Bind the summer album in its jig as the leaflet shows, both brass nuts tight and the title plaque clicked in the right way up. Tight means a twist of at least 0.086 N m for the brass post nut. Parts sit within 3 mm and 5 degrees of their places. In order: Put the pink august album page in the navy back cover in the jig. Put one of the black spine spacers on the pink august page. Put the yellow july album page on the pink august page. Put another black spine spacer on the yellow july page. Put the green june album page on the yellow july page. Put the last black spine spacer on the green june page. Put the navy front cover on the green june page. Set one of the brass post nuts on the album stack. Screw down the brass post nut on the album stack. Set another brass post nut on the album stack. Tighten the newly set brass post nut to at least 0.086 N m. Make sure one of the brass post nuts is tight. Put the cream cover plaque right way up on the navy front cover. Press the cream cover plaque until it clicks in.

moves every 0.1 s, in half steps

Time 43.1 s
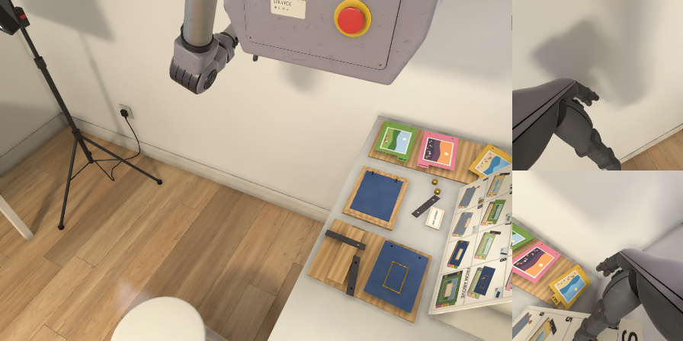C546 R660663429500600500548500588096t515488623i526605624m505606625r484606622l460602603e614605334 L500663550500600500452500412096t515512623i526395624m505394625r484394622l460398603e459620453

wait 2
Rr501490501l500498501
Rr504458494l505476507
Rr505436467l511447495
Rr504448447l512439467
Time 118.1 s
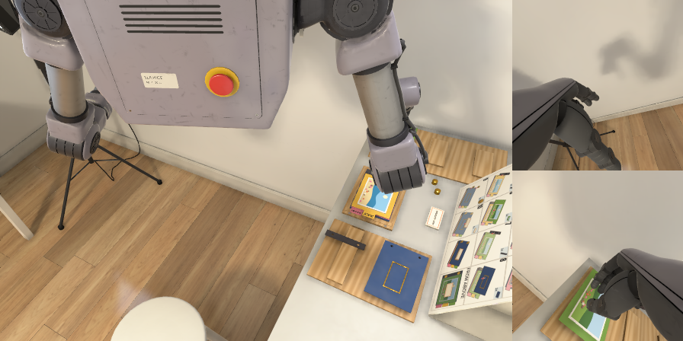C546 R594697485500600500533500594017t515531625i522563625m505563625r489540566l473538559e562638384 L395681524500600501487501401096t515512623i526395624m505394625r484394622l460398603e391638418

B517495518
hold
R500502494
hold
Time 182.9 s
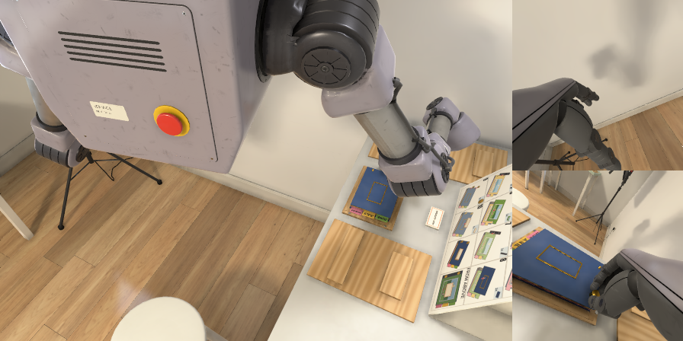C546 R593708443500600499424501565008t515536623i521558625m505559625r488542556l472540551e567630375 L408681517500600500471500404096t515512623i526395624m505394625r484394622l460398603e387638414

R498500500502604500500
R498500500502604500500
R498502502502604500500
R498502502502606500500
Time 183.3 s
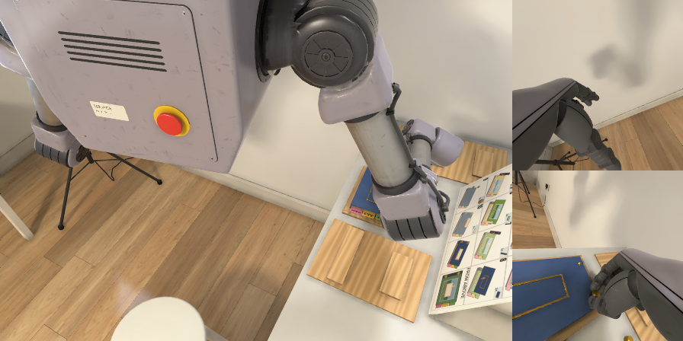C546 R593708443499600499490501599008t514536623i521558625m505559625r488542556l472540551e560634355 L408681517500600500471500404096t515512623i526395624m505394625r484394622l460398603e387638414

R498500502502604498500
R498500502501606496500
R500500502499604496500
R501500504500602498500
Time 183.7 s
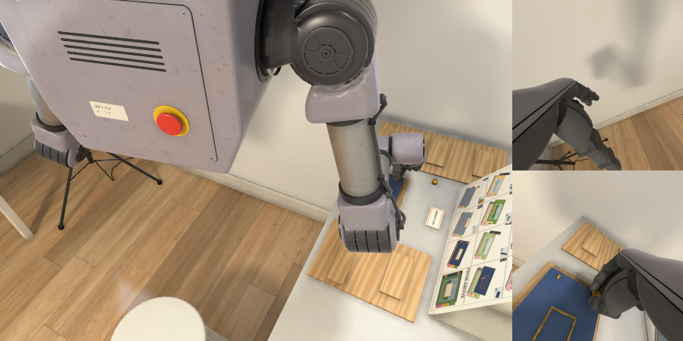C546 R592708443499600500562501579008t514536623i521558625m505559625r488542556l472540551e543640353 L408681517500600500471500404096t515512623i526395624m505394625r484394622l460398603e387638414

R501502504500606498500
R501502504498606498500
R501500504497606496500
R502500502497606496500
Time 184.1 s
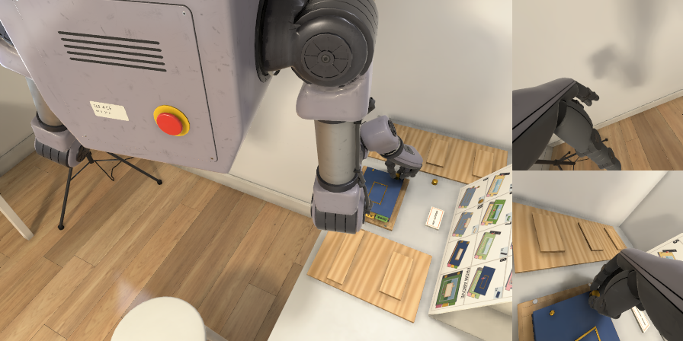C546 R592708444499600501599501514008t514536623i521558625m505559625r488542556l472540551e532643366 L408681517500600500471500404096t515512623i526395624m505394625r484394622l460398603e387638414

R502500502498604498500
R502500502496606501500t503514496m500493497r500501500
R502500502496604501500
R502500500496602501500
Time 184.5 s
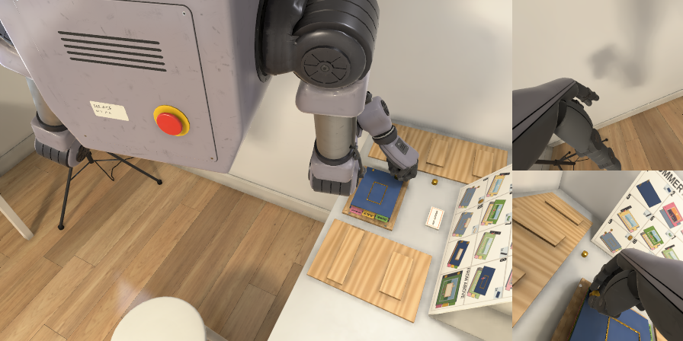C546 R593708444499600501581501441007t515536624i521558625m505559625r488543556l472540551e533640386 L408681517500600500471500404096t515512623i526395624m505394625r484394622l460398603e387638414

R502500500498604500500
R502500500496602501500
R500500500496588501500
R500500498496566501500t502512496i500495498
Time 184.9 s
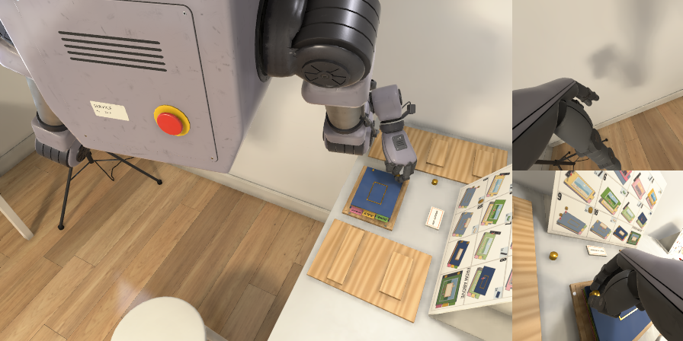C546 R594708444501600501526501403007t515536624i521558625m505559625r488543556l472540551e542631405 L408681517500600500471500404096t515512623i526395624m505394625r484394622l460398603e387638414

R498500498498538502500t501505499i500498500m500497499
Rt500499500i500500499m500501500
Ri500500499
Rt500499500i500501500m500501500
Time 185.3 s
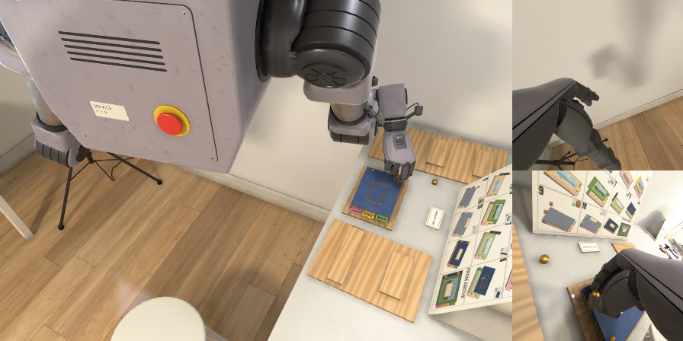C546 R593708444500600500515500401011t515534624i522559624m505560625r488543556l472540551e544628409 L408681517500600500471500404096t515512623i526395624m505394625r484394622l460398603e387638414

R500498500500484500500m500501500
R500498500500460500500t500498500i500502501m500503500
R498502498500432500500t500497500i500503500m500504500
R498502500500412500500m500503500
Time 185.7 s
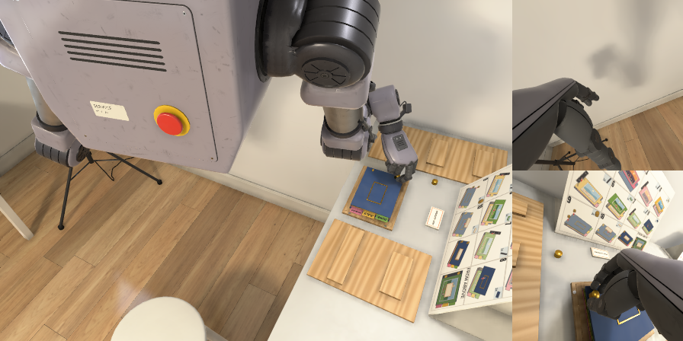C546 R593708444499600500549501413016t515532624i522562625m505563625r488543556l472540551e540633403 L408681517500600500471500404096t515512623i526395624m505394625r484394622l460398603e387638414

R496502499500400498500t500498500i500501500m500501500r500499502l500499502
R498500500502396498500t500498500i500501500r500498506l500499504
R498500498502394500500r500497507l500499505
R500500498502394500500i500501500r500498507l500499505
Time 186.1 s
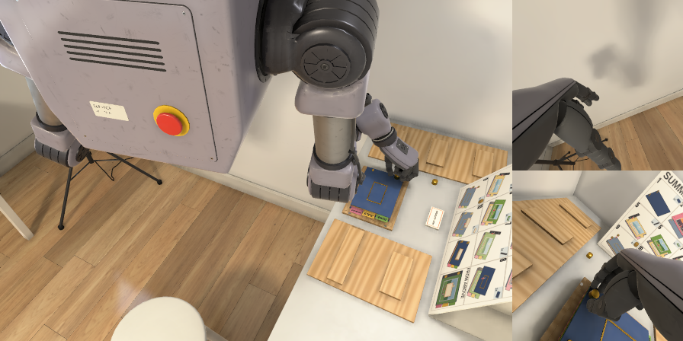C546 R593708444499600500595501470019t515530624i522563625m505564625r489541562l473539555e532641383 L408681517500600500471500404096t515512623i526395624m505394625r484394622l460398603e387638414

R500500500502396498500l500499504
R500500500502396498500r500500503l500499503
R500500498502396500500
R500500498502396502500m500501500l500500501
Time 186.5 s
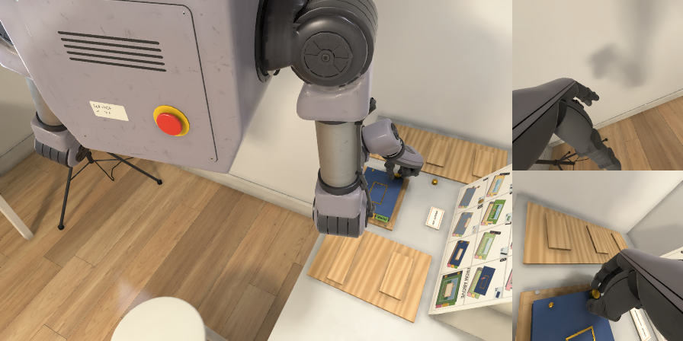C546 R592708443500600499590501544019t515530624i522564625m505564625r489540566l473538559e532643364 L408681517500600500471500404096t515512623i526395624m505394625r484394622l460398603e387638414

R500498498502394500500l500500501
R502498498502396500500
R502500498502396502500
R502498500502396502500
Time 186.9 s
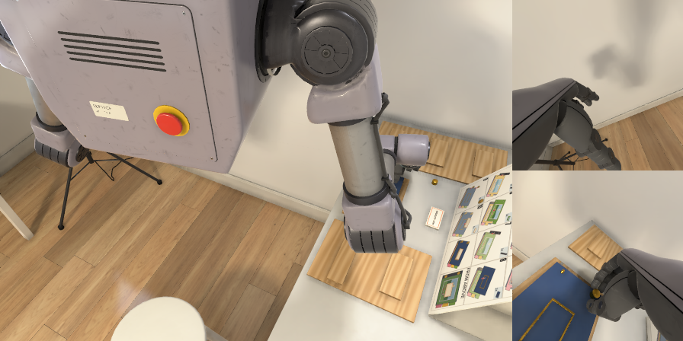C546 R592708443501600499534501594020t515530624i522564625m505565625r489540566l473538559e545640352 L408681517500600500471500404096t515512623i526395624m505394625r484394622l460398603e387638414

R502498500502396502500
R502498502500394502500
R504498501501394504500
R502496502501394504500
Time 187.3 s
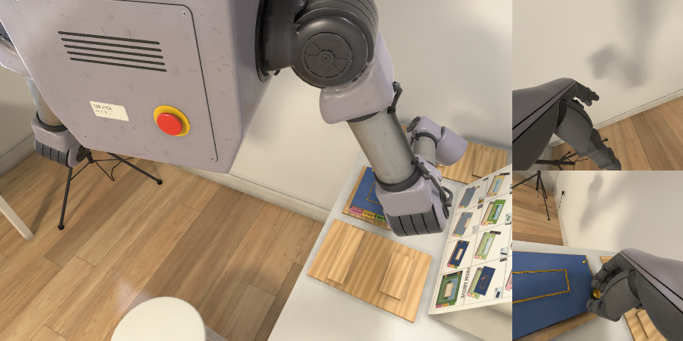C546 R593708443501600499459501591020t515530624i522564625m505565625r489540566l473538559e562633357 L408681517500600500471500404096t515512623i526395624m505394625r484394622l460398603e387638414

R502496502501396504500
R502498502500396502500
R503496504500396502500
R502498502498396502500t500501500
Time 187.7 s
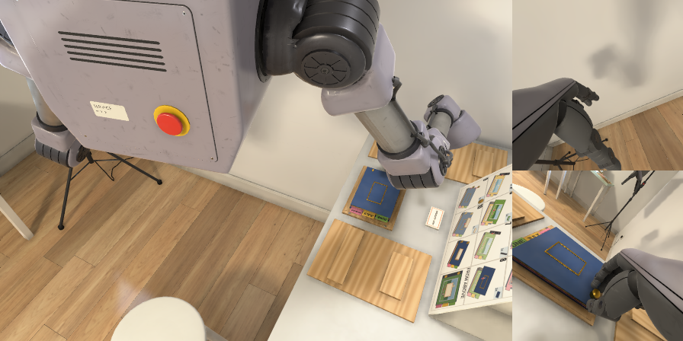C546 R594708443501600501407501537020t515530624i522564625m505565625r489540566l473538559e567629379 L408681517500600500471500404096t515512623i526395624m505394625r484394622l460398603e387638414

R500498502498412502500t500503500i500497500m500496500
R496496503498434502500t500504499i500499500m500499500
R498496500498464500500t500500501i500501500
R498498500498486500500t500501500i500499500m500498500
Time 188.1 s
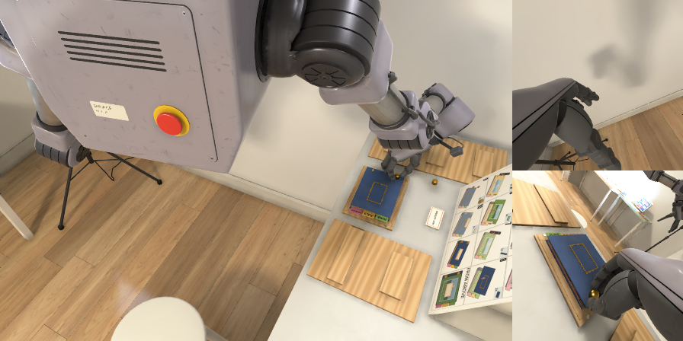C546 R593708443500600501400500497016t515532624i522563625m505563625r489540566l473538559e566623399 L408681517500600500471500404096t515512623i526395624m505394625r484394622l460398603e387638414

Rt501504499i500497499m500497499r500500499l500500499
Rt500501500i500500501m500500501r500499500l500499500
Rt500501500i500498500m500498500r500500501l500500501
Rt500499500i500497500m500496500r500500501l500500501
Rt500499500i499494500m500495500
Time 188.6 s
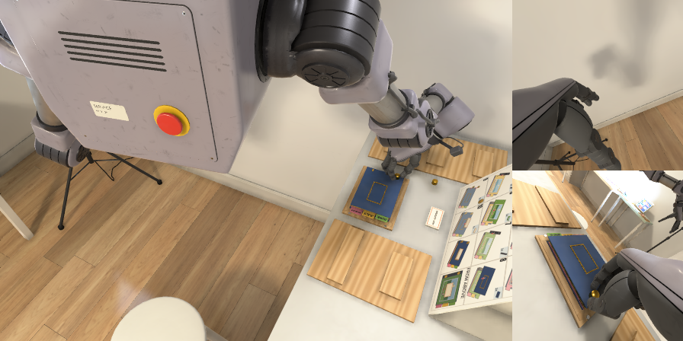C546 R593708443500600500400500497012t515533624i522560625m505560625r489540566l473537560e566623399 L408681517500600500471500404096t515512623i526395624m505394625r484394622l460398603e387638414

Rm500495500
Rt500502500i500500499m500499500
Rt501509498i500498498m500497498r500500498l500500498
Rt501516495i500495497m500495496r500500497l500500497
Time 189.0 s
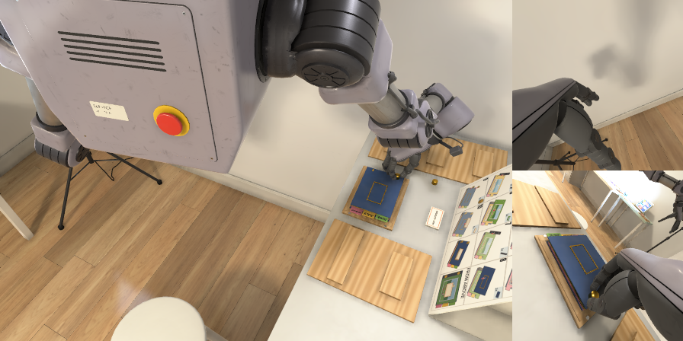C546 R593708443500600500400500497011t515532624i521558625m505558626r489540566l473537560e566623399 L408681517500600500471500404096t515512623i526395624m505394625r484394622l460398603e387638414

Rt502517494i499493497m500493496
Rt501516495i499492498m500492497r500500497l500500497
Rt501515495m500492497r500500497
Rl500500498
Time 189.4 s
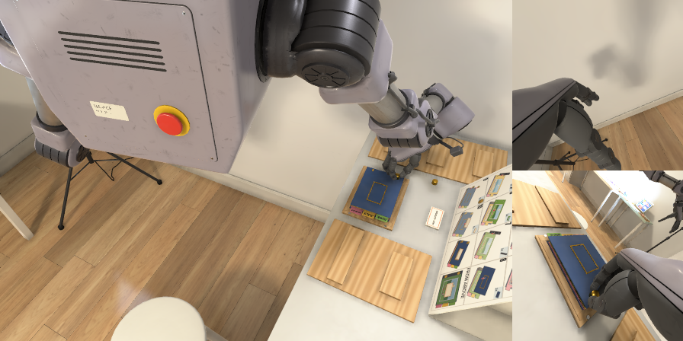C546 R593708443500600500400500497008t515535624i521558625m505557625r489540562l473538556e566623400 L408681517500600500471500404096t515512623i526395624m505394625r484394622l460398603e387638414

Rr500500497l500500498
hold
R500500500500516500500r500501497l500501498
R500500500500538500500
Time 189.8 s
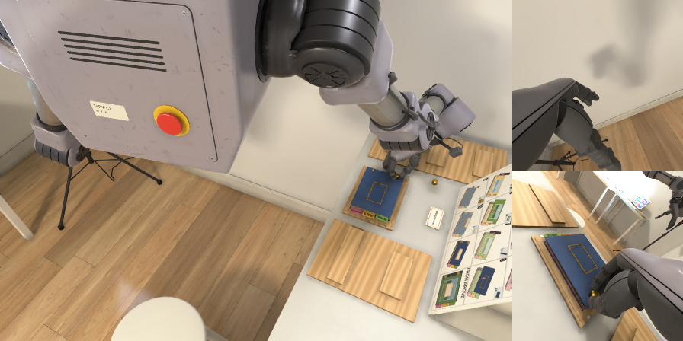C546 R593708443500600500400500506008t515535624i521558625m505557625r488541559l473538553e566624398 L408681517500600500471500404096t515512623i526395624m505394625r484394622l460398603e387638414

R500500500500566500500
R500500500500590500500t502515495r500501498l500501498
R500500500500600500500
R500500500502602500500
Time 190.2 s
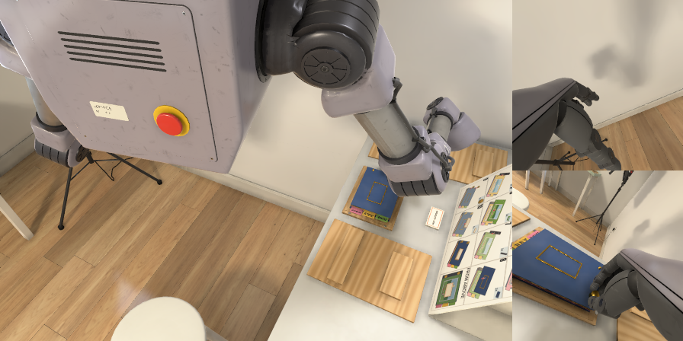C546 R593708443500600499424501564008t515535624i521558625m505557625r488542556l472539551e567630375 L408681517500600500471500404096t515512623i526395624m505394625r484394622l460398603e387638414

R500500500502604500500r500501499l500501499
R498500500502606500500
R498502500502606500500
R498502502502606500500
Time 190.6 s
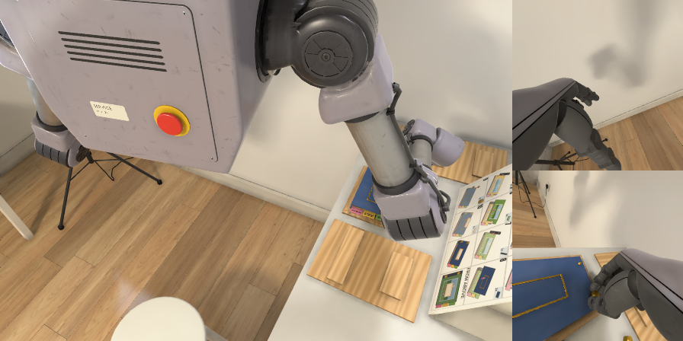C546 R593708443499600499480501598008t515535624i521557625m505557625r488543556l472540551e560634355 L408681517500600500471500404096t515512623i526395624m505394625r484394622l460398603e387638414

R498500502502606498500
R498500502500604498500
R498502502500604498500
R500502502500602498500
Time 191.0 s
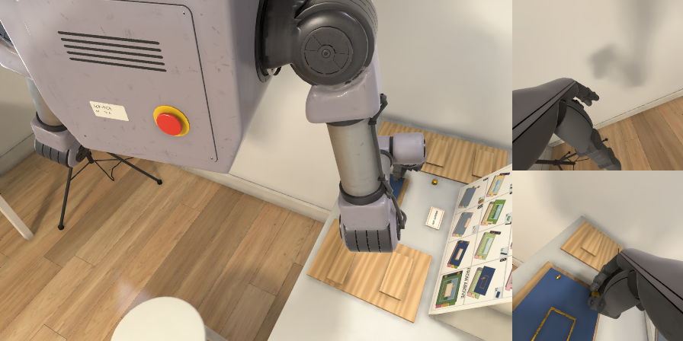C546 R593708443498600500562501578008t515535624i521557625m505557625r488543556l472540551e543640353 L408681517500600500471500404096t515512623i526395624m505394625r484394622l460398603e387638414

R500500502500604498500
R500500502498606498500
R500502502498606498500
R501502504498604498500
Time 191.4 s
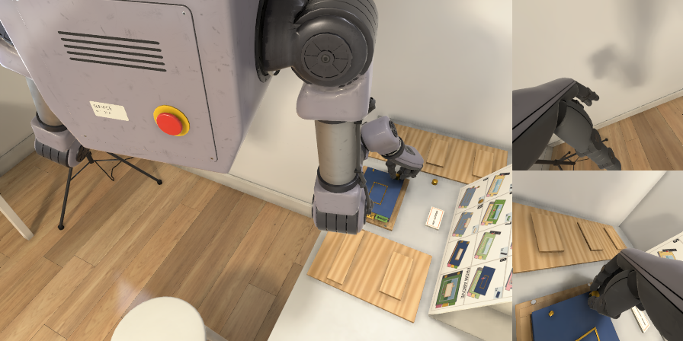C546 R593708443499600502599501513008t515535624i521557625m505557625r488543556l472540551e532643366 L408681517500600500471500404096t515512623i526395624m505394625r484394622l460398603e387638414

R500500502496604499500
R500500502496604499500
R500500502496604501500
R500500500498604500500
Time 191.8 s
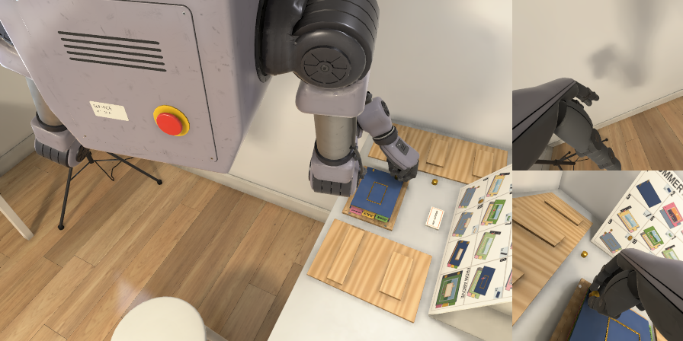C546 R593708444500600501581501441007t515535624i521557625m505557625r488543556l472540551e533641386 L408681517500600500471500404096t515512623i526395624m505394625r484394622l460398603e387638414

R498500500498604500500
R498500500496602501500
R498500500496576503500
R498498500498540502500
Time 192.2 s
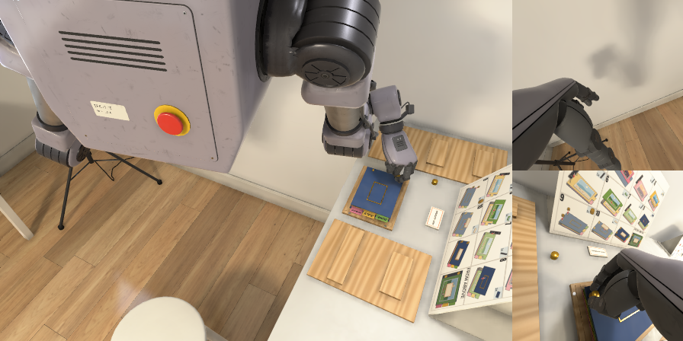C546 R594708444500600501531501405008t514535624i521557625m505557625r488543556l472540551e541632404 L408681517500600500471500404096t515512623i526395624m505394625r484394622l460398603e387638414

R498500498498522502500
R498500500498518502500
R500500500498518500500
R500500500500516500500t502513496i500495498m500494497
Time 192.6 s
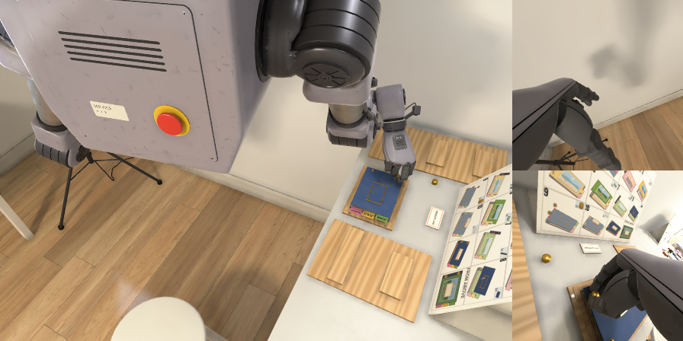C546 R593708443500600500518500402008t515535624i521557625m505557625r488543556l472540551e544629408 L408681517500600500471500404096t515512623i526395624m505394625r484394622l460398603e387638414

R500500500500510500500t501506498i500498499m500497499
Rt500499500i500501500m500501500
R500500502
Rt500499500m500501500
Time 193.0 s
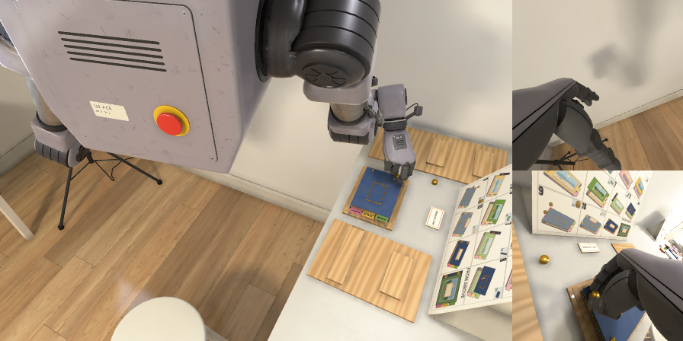C546 R593708443500600500515500401011t514533624i521559625m505559625r488543556l472540551e544628410 L408681517500600500471500404096t515512623i526395624m505394625r484394622l460398603e387638414

R500500502500484500500i500501500m500501500
R500500500500462500500t500498500i500502500m500502500
R498500500500434500500t500496500i500504500m500504500
R498500500502410500500
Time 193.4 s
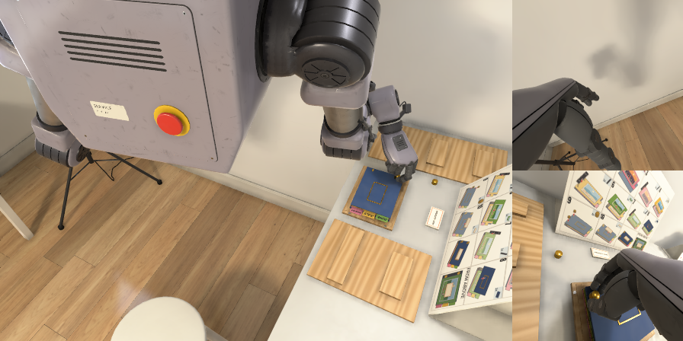C546 R593708444500600500549500413016t514530624i522562625m505562625r488543556l472540551e540633403 L408681517500600500471500404096t515512623i526395624m505394625r484394622l460398603e387638414

R496502499502400500500t500498500i500503500r500500501l500500501
R498502498500396500500r500499505l500499504
R498500500500394500500t501500500i500501500m500501500r500497506l501497505
R498500498502396498500i500501500r500497507l501498506
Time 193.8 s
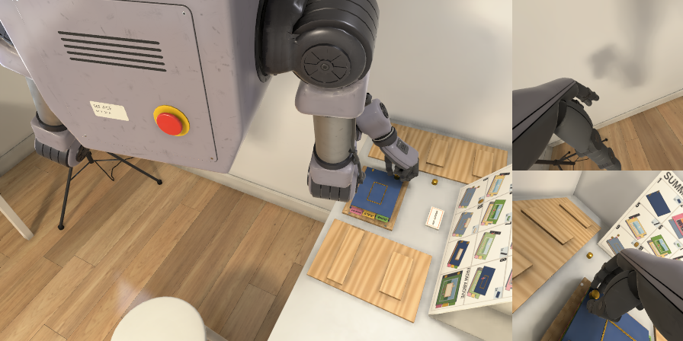C546 R593708444499600500595501470020t515529624i522564625m505564625r489541561l473538555e532641383 L408681517500600500471500404096t515512623i526395624m505394625r484394622l460398603e387638414

R500500498502396498500r500499505l500499505
R500500498502396500500r500500504
R500500500502396500500
R500500498502394500500l500500501
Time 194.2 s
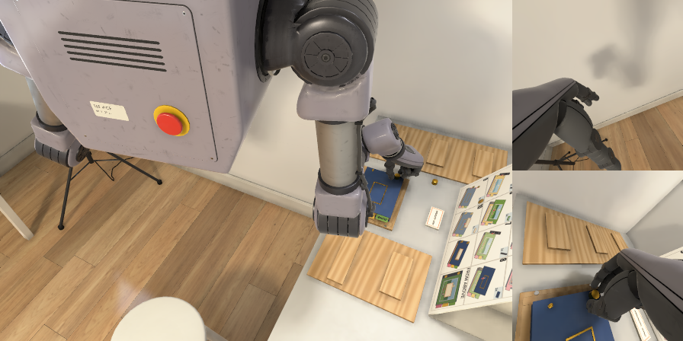C546 R593708444500600499594500535020t515529624i522564625m505564625r489540565l473538559e532643364 L408681517500600500471500404096t515512623i526395624m505394625r484394622l460398603e387638414

R500500498502394502500
R502498498502394502500
R502498498502396502500
R502498500502398502500
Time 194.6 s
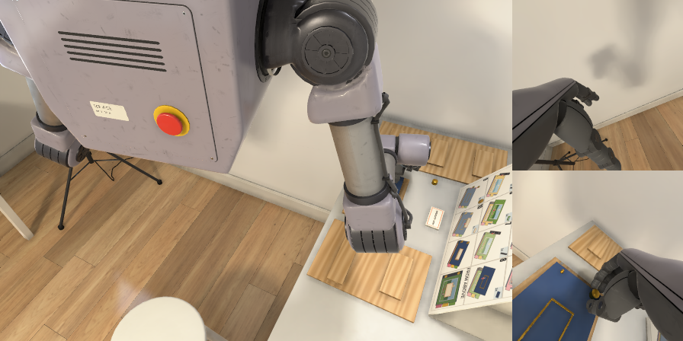C546 R593708443500600499534501594020t515529624i522564625m505564625r489540566l473538559e545640352 L408681517500600500471500404096t515512623i526395624m505394625r484394622l460398603e387638414

R502500500502398502500
R502498500502394502500
R502498500500394502500
R502496502500396502500
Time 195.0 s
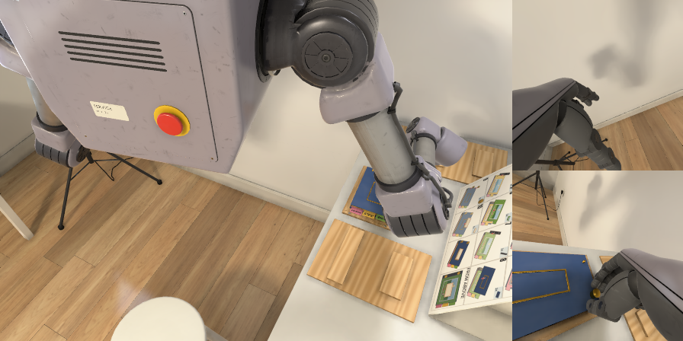C546 R593709442501600499468501595020t515529624i522564625m505564625r489540566l473538560e561633356 L408681517500600500471500404096t515512623i526395624m505394625r484394622l460398603e387638414

R502496502501394504500
R502496502501394504500
R502498502498396502500
R500498502498396502500m500499500
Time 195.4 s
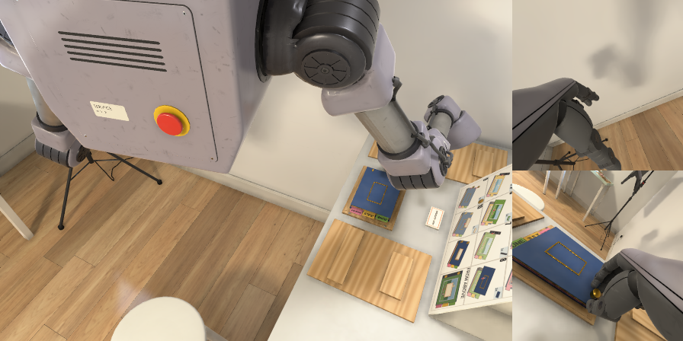C546 R594709442501600501407501537020t515529624i522564625m505564625r489540566l473538560e567629379 L408681517500600500471500404096t515512623i526395624m505394625r484394622l460398603e387638414

R499498504498412502500t500504500i500497500m500496500
R498496502498434502500t500503499i500499499m500498499
R498498498498460500500t500499500i500500501m500499500
Rt500501500i500498500m500499500
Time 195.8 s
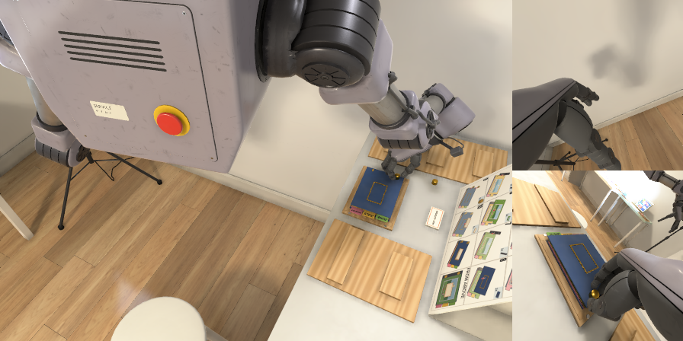C546 R593708443500600501400500497017t515531624i522564625m505562625r489540566l473538560e566623399 L408681517500600500471500404096t515512623i526395624m505394625r484394622l460398603e387638414

Rt500504500i500498500m500497500
Rt500499501i500498500m500499500
Rt500501500i500497500m500497500
Rt500499500i500496500m500495500
Ri500495500
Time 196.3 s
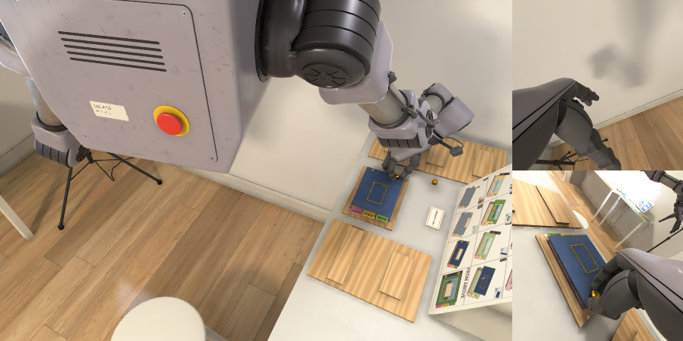C546 R593708443500600500400500497012t515532624i522559625m505559626r489540566l473538560e566623399 L408681517500600500471500404096t515512623i526395624m505394625r484394622l460398603e387638414

Ri500495500m500500499
Rt500502500i500499500m500498499
Rt501509498i500497498m500496498r500500499l500500499
Rt501511497i500496498m500494498r500500497l500500497
hold
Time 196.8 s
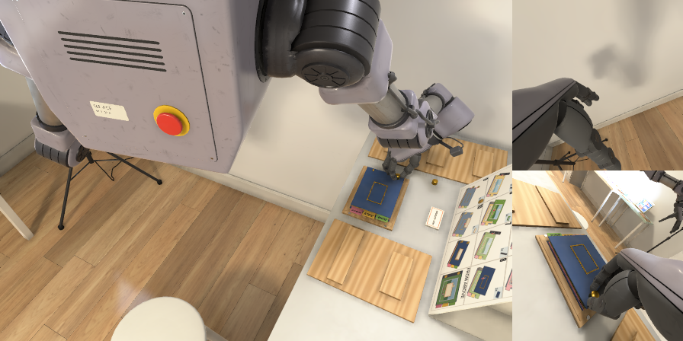C546 R593708443500600500400500497009t516534624i521558625m505557625r489540565l473538558e566623399 L408681517500600500471500404096t515512623i526395624m505394625r484394622l460398603e387638414

Rt500510497i500495498m500494498r500500497
Rr500500497l500500498
Rl500500498
Rr500500497l500500498
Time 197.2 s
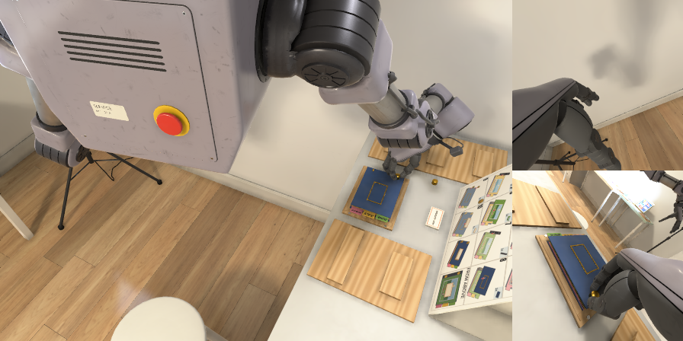C546 R593708443500600500400500497008t515534624i521557625m505557625r489540561l473538555e566623399 L408681517500600500471500404096t515512623i526395624m505394625r484394622l460398603e387638414

Rr500501497l500500498
R500500500500518500500
R500500502500540500500r500501498l500501498
R500500500500566500500
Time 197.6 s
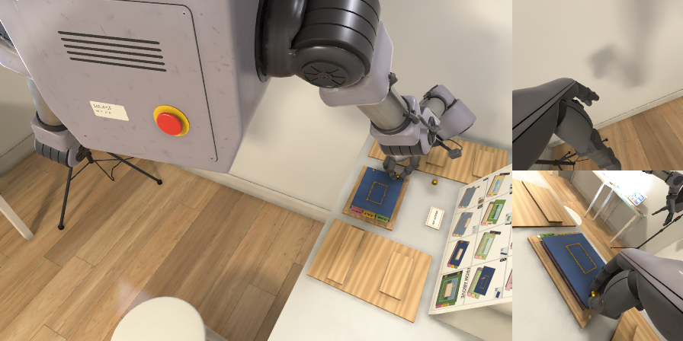C546 R593708443500600500401500511008t515534624i521557625m505557625r488541558l473538553e566625394 L408681517500600500471500404096t515512623i526395624m505394625r484394622l460398603e387638414

R500500502500588500500t501512496i500494498m500494497r500501498l500501498
R500500502500600500500t501513496m500493497
R498500502502606502500t502515495i499492498m500492496r500501499l500501499
R498500502502604500500r500501500
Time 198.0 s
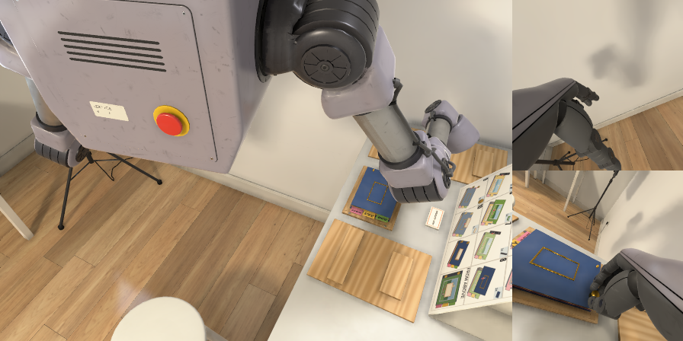C546 R593708443500600499431501572008t515534624i521557625m505557625r488542556l473539551e566631369 L408681517500600500471500404096t515512623i526395624m505394625r484394622l460398603e387638414

R498500502502604500500r500501500l500501499
R498500502502604500500
R500500502502602500500
R501500504502604498500
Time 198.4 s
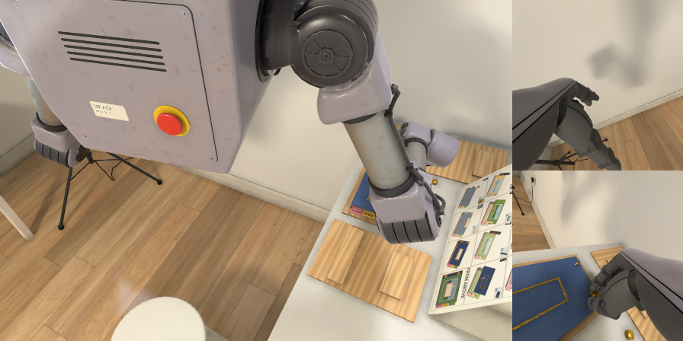C546 R593708443499600499500501600008t515534624i521557625m505557625r488543556l472540551e556636353 L408681517500600500471500404096t515512623i526395624m505394625r484394622l460398603e387638414

R501500504502604498500
R498500502500606498500
R500500502500604498500
R501500504500604498500
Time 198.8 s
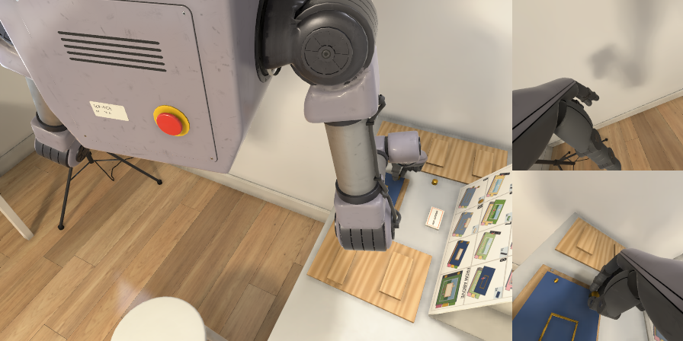C546 R593708443498600500569501572008t515534624i521557625m505557625r488543556l472540551e539641355 L408681517500600500471500404096t515512623i526395624m505394625r484394622l460398603e387638414

R501500504498606498500
R503500504498606498500
R502500502498602498500
R502500502498604498500
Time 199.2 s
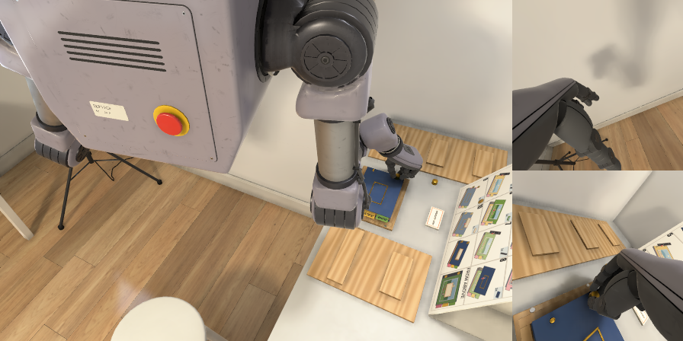C546 R593708444499600501600501503008t515534624i521556625m505557625r488543556l472540551e532643371 L408681517500600500471500404096t515512623i526395624m505394625r484394622l460398603e387638414

R500500502496604499500
R500500500496604501500
R500500500498604500500
R500500500498604500500
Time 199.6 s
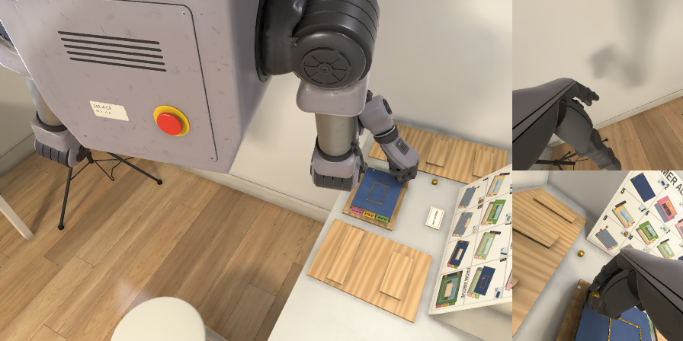C546 R594708444500600501581501441007t515534624i521556625m505557625r488543556l472540551e535639391 L408681517500600500471500404096t515512623i526395624m505394625r484394622l460398603e387638414

R500500500496604501500
R500500500496588503500
R498498500498566502500t502513496i500495498m500494498
R498498500498538500500t501505499i500498499m500497499
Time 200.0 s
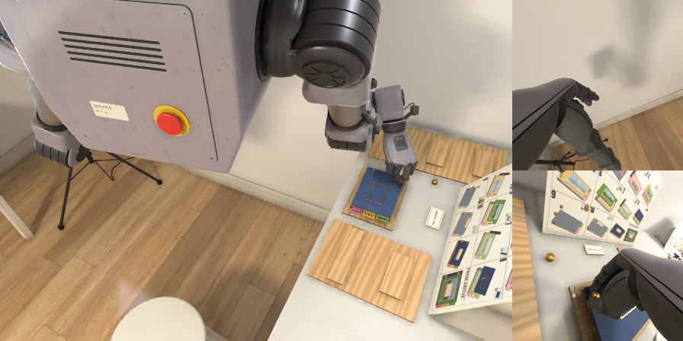C546 R594708443500600501521501402008t514534624i521557625m505557625r488543556l472540551e544629408 L408681517500600500471500404096t515512623i526395624m505394625r484394622l460398603e387638414

R498498502t500499500i500499500m500500499
Ri500501500m500500499
R498500502t500499500m500500499
R498500502500484502500t500499500i500501500m500501500
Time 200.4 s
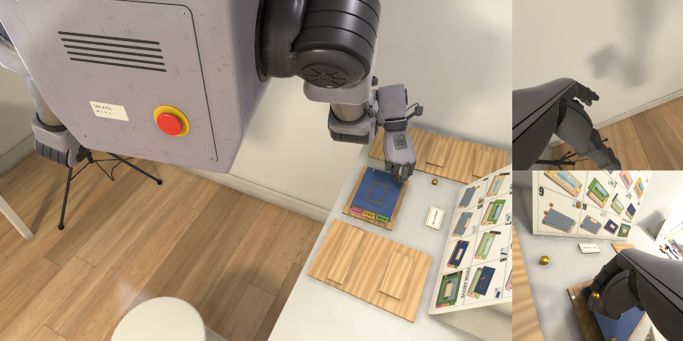C546 R594708443500600500515500401011t514532624i521558626m505558625r488543556l472540551e545628410 L408681517500600500471500404096t515512623i526395624m505394625r484394622l460398603e387638414

R498500502500462502500t500498500i500502500m500502500
R498500500502434500500t500496500i500504500m500504500
R498500500502410500500t500498500i500503499
R498502498500398500500
